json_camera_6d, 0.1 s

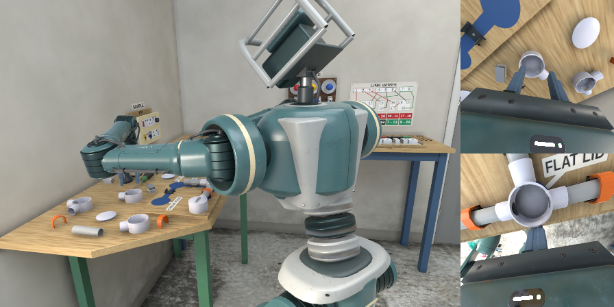R -23 117 1083, 4 96 27, 20 -27 94, 0. L -370 100 999, -3 97 23, -86 9 -50, 45. Base. Camera 1277, -4 -96 -26
{"right": {"position": [-0.023, 0.117, 1.083], "rotation": [-0.980, -0.019, 0.200, 0.198, -0.267, 0.943], "gripper": 0.000}, "left": {"position": [-0.370, 0.100, 0.999], "rotation": [0.508, 0.209, -0.836, -0.861, 0.093, -0.500], "gripper": 0.045}, "base": [0.000, 0.000, 0.000]}

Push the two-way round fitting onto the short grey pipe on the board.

{"right": {"position": [-0.023, 0.117, 1.083], "rotation": [-0.979, -0.021, 0.202, 0.200, -0.267, 0.943], "gripper": 0.000}, "left": {"position": [-0.418, 0.111, 0.974], "rotation": [0.309, 0.242, -0.920, -0.949, 0.020, -0.314], "gripper": 0.045}, "base": [0.000, 0.000, 0.000]}
